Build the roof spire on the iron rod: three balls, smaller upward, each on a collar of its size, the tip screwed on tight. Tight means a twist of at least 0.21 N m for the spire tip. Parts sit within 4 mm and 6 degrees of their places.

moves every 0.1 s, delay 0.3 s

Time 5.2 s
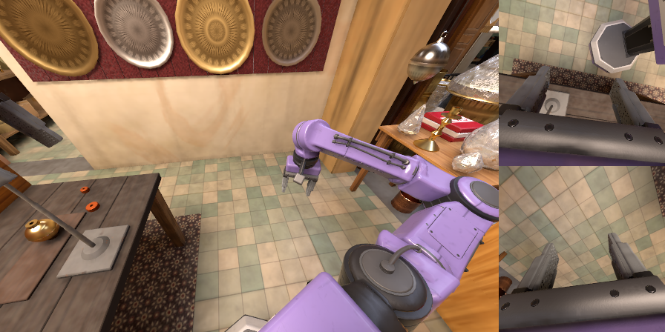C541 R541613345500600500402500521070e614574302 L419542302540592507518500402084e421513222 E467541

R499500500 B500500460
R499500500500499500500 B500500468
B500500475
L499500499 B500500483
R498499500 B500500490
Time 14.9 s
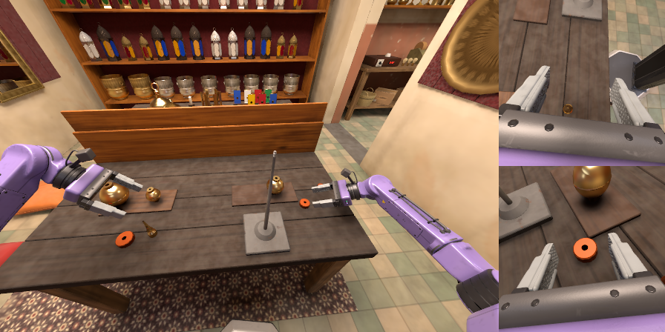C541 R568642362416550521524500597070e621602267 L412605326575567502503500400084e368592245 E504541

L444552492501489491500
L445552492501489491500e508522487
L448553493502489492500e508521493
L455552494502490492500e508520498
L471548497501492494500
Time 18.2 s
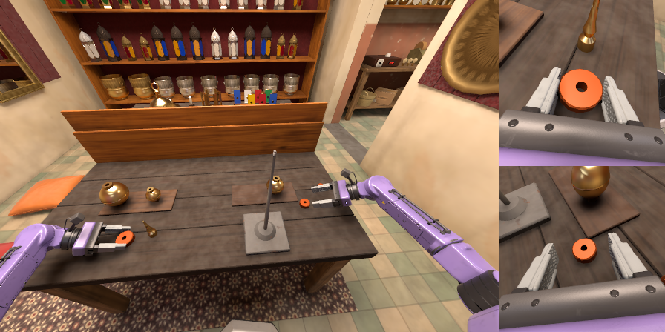C541 R568642362416550521525500597070e621602267 L389653325583550524528500404057e374611235 E504541

L519437502500503500500e495486494
L527434502500503500500e495486496
L534433502500504500500e495487499
L537433502500504499500e494485503
L539433502500505499500e494485506
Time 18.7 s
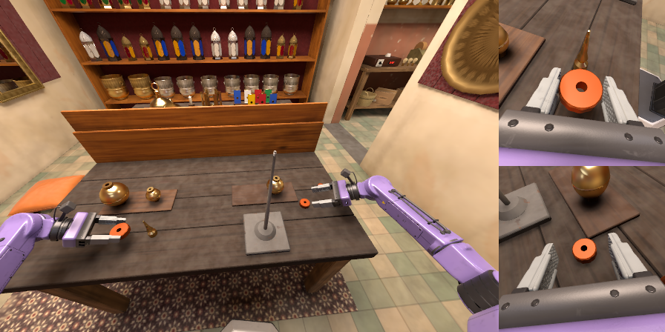C541 R568642362416550521525500597070e621602267 L393634325583550522526500403057e372606233 E504541

L539434503500505499500
L539434503500505499500
L539435503500504500500
L539435502500504500500
L539434502500504500500
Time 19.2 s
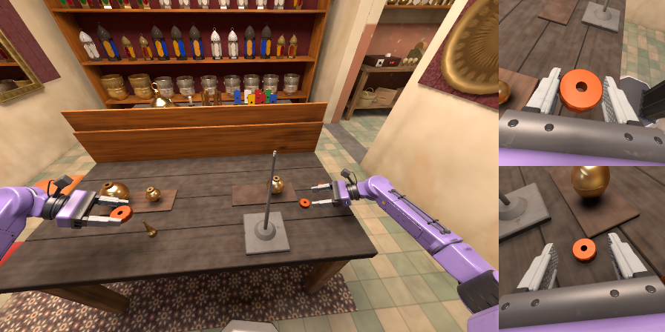C541 R568642362416550521525500597070e621602267 L407610326585550518521500402057e370600235 E504541

L539434502500504499500
L539434503501504499500
L539434503501505499500
L539434503
L539434502500504500500
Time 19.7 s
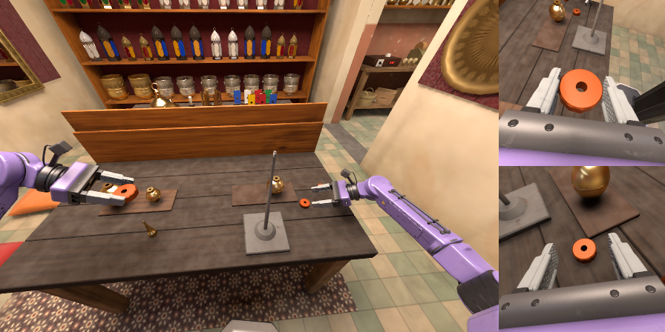C541 R568642362416550521525500597070e621602267 L421586327585550513516500401057e368589242 E504541

L540435502500504500500
L543437502500505500500
L547441503500505499500
L554449504500506499500
L561460505500506499500
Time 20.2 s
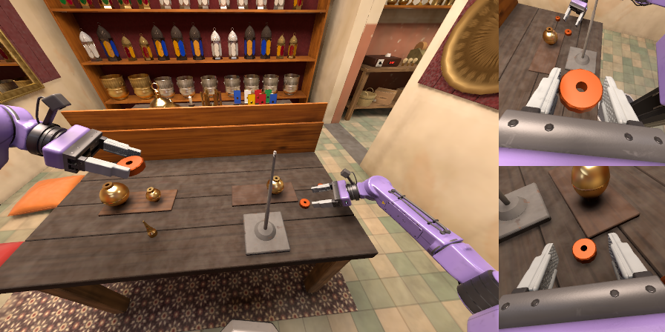C541 R568642362416550522525500597070e621602267 L436562328586551508510500400057e368574253 E504541

L568475505500507499500
L572488506500508499500
L574499506500508499500
L574506506501508500500
L574511506501508500500
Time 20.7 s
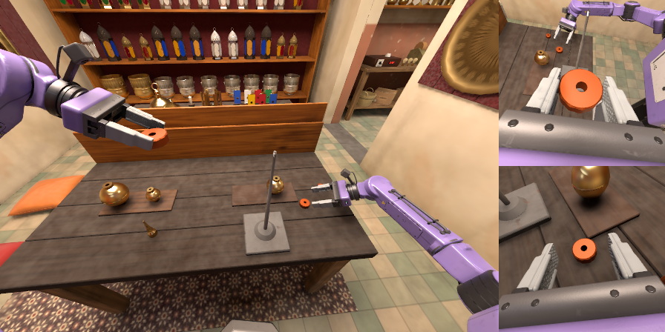C541 R567642362416550522525500597070e621602267 L458547330586550501501499400057e374556264 E504541

L574513505501508500500
L573514505500508499500
L570513505500507499500
L559511505500506499500e533487531
L547509504500505499500e528492525
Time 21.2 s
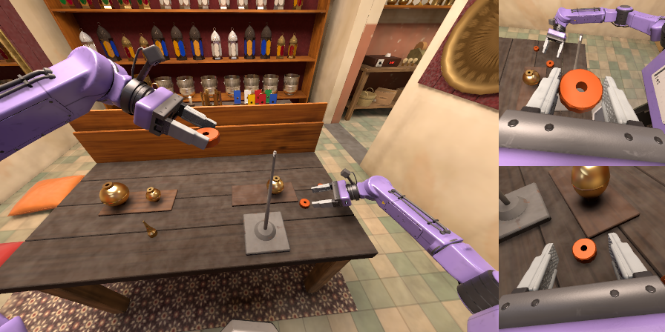C541 R567642362416550522525500597070e621602267 L486550332586551492490500400057e385545276 E504541

L529506502e518497517
L515503501
hold
hold
hold
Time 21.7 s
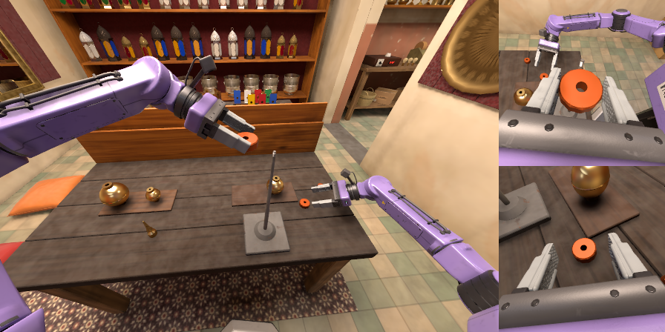C542 R567642362416550521525500597070e621602267 L503553333585550486484500401057e395541284 E504541

hold
L509500498
L519500497
L531500494
L539500494
L538500493
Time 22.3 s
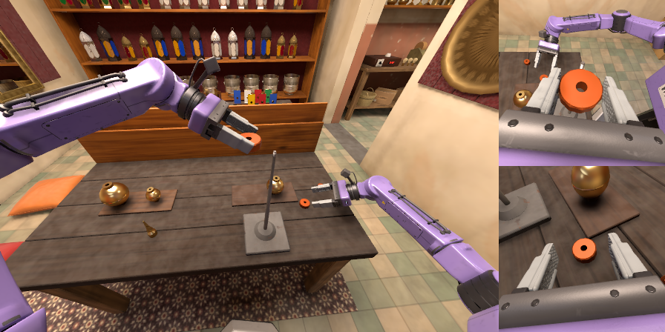C541 R568642362416550521525500597070e621602267 L505553333586550486484500401057e397540285 E504541

L533500494
L521502496
L511504498
L504507499
L501509500e498505503
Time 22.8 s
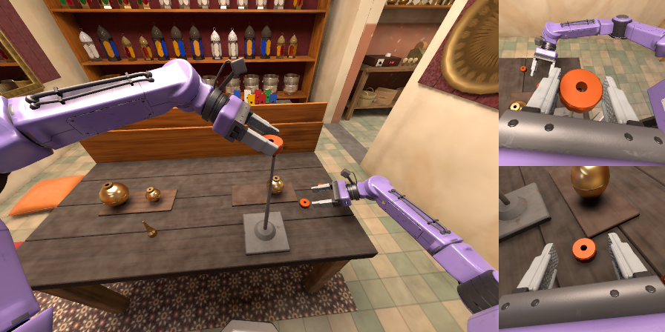C541 R567642362416550521525500597070e621602267 L518554331586550486484500401057e404537288 E504541

L500512500e497506503
L500516500e496508503
L500522499e496508503
L500529499e495510504
L500537500e494512505
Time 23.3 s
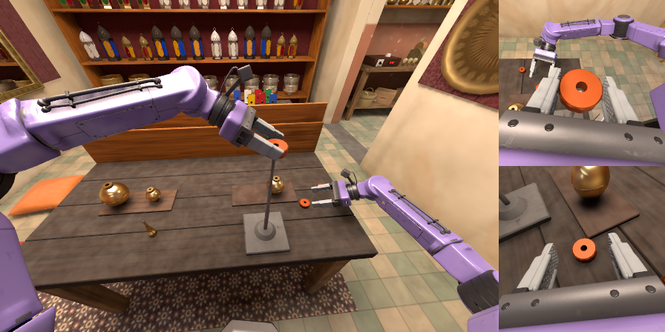C541 R568642362416550521525500597070e621602267 L519557331586550486484500401057e404538289 E504541

L500544500e494515507
L499555500e494519509
L499565500e494523511
L499572500e495526513
L500574500e497529515
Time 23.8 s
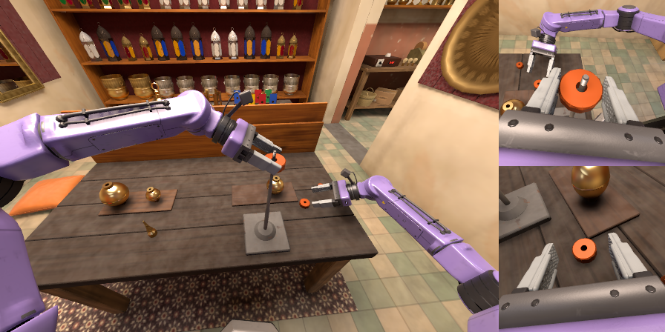C541 R567642362416550521525500597070e621602267 L519571331586550486484500401057e402543291 E504541

L500576500e498531515
L500576499e499533515
L499576499e501535515
L499576499e503536515
L499576499e503539514
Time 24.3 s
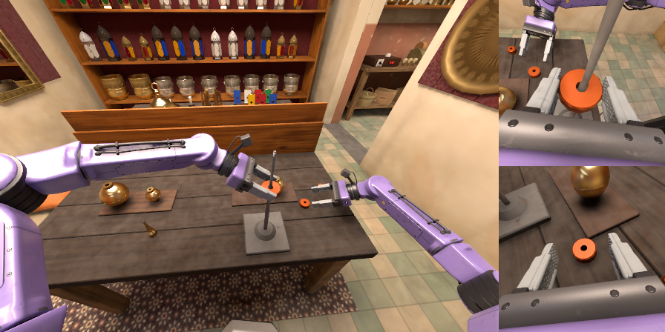C541 R568642362416550522525500597070e621602267 L519598331586550486484500401057e401553297 E504541

L499576499e506542514
L500574500e506543512
L500569500e507541510
L500556500e506534507
L500543500e505528505
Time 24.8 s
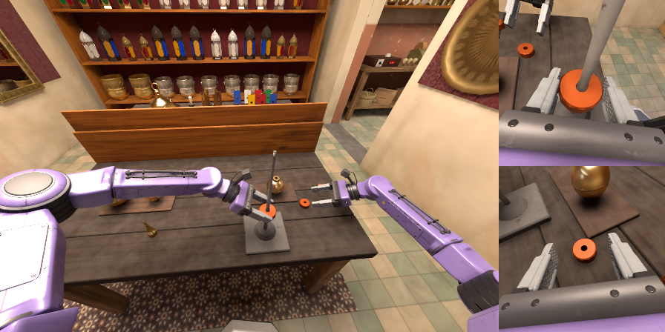C541 R568642362416550522525500597070e621602267 L519626331586550486484500401057e403568302 E504541

L500530500
L500521500
hold
L500506500
hold
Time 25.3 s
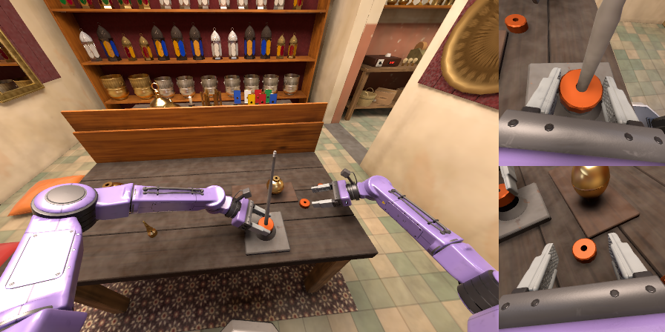C541 R568642362416550522525500597070e621602267 L519643331586550486484500401057e405579304 E504541

hold
hold
L500501500500500500527
hold
hold
hold
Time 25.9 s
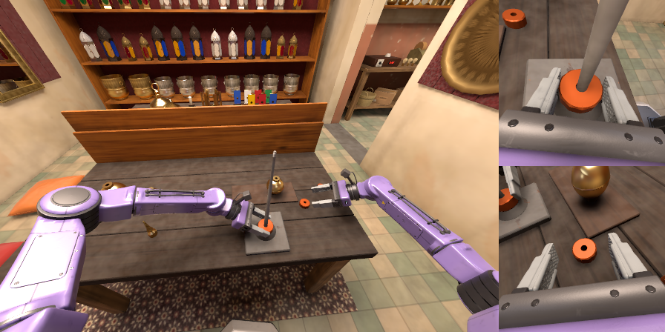C541 R568642362416550521525500597070e621602267 L519645331586550486484500401059e405580304 E504541

L493498501
L482495502
L465491505500499500500
L449487508500497500500
L437485510500493500500
L430484511500488499500e449492456
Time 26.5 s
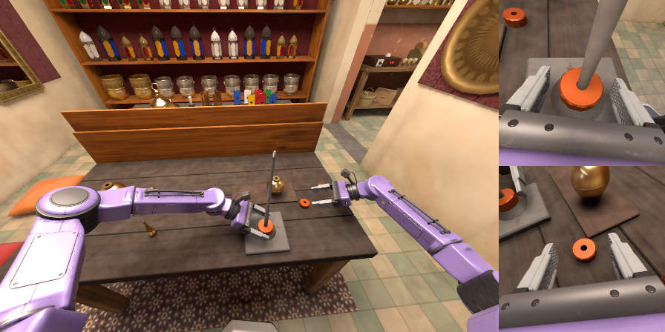C541 R567642362416550521525500597070e621602267 L516644331586550486484500401084e402579303 E504541

L426484511500484498478e445497446
L423484511500480497500
L422484512500478497500
L421484512500477497500
L421484512500477497500
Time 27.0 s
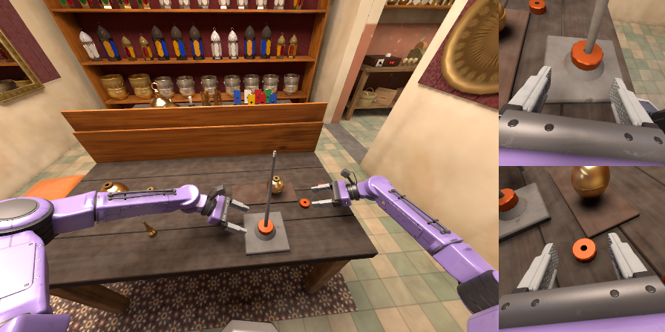C542 R567642362416550521525500597070e621602267 L493639335587549497496500400062e383576287 E504541

L421484512500477497500
L421484512500477498500e477517428
L420484512501477498500
L420485512501477498500
L419485513501476497500
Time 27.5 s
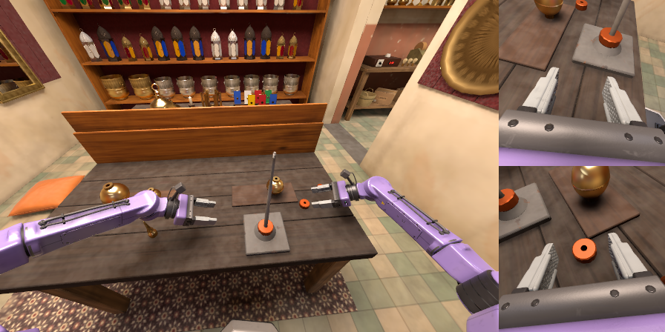C541 R567643362416550521525500597070e621603267 L464634340586545523525500403062e370579261 E504541

L418485512501476497500
L418484512501476498500
L418484512502476498500
L418484512502476498500
L417485511502477498500
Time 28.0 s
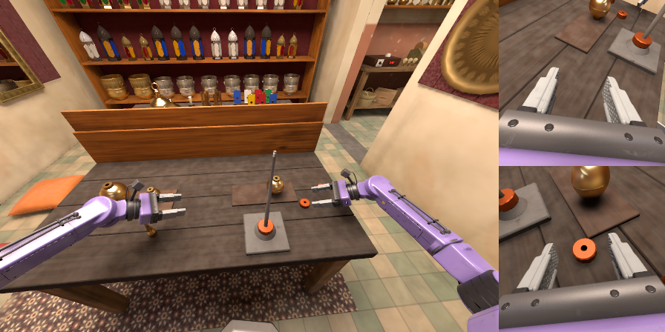C541 R568642362416550521525500597070e621602267 L434627345577542548553500415062e367586239 E504541

L417484511502477498500
L417484511502477498500
L417484511502476498500
L417484511502476499500e503504489
L417484510502476499500
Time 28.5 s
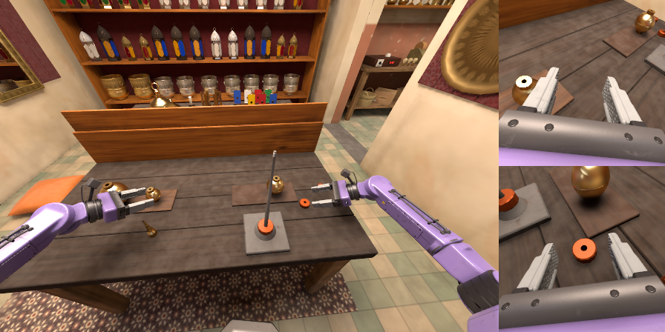C541 R568642362416550521525500597070e621602267 L404621349560539569575500434062e369588227 E504541

L417485511503476499500
L419487511503477499500
L431494513503480500500
L450504517502485500500
L471510516501490500500
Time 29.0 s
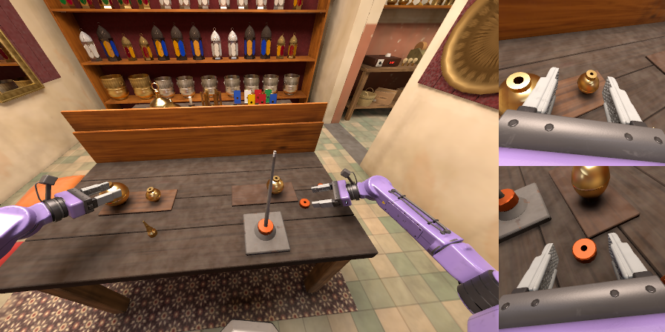C541 R568642362416550521525500597070e621602267 L373615353538536585592500460062e369589225 E504541

L486510512
hold
hold
hold
hold
